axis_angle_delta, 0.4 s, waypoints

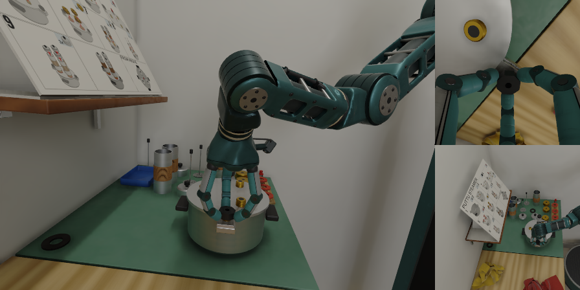R 558 184 127, 0 0 -100, -8 100 0, 27, tips 0 -22 151, 20 11 152, -18 11 151. Base. Camera 576 568 341, 2 -97 -22, -100 -4 7

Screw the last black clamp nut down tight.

position: 0.0 0.2 0.0; rotation: 0.00 0.01 1.00 34.5; gripper: 3.4; thumb: 0.0 -0.3 0.0; index: 0.3 0.1 0.0; middle: -0.3 0.2 0.0
base: 0.0 0.0 0.0
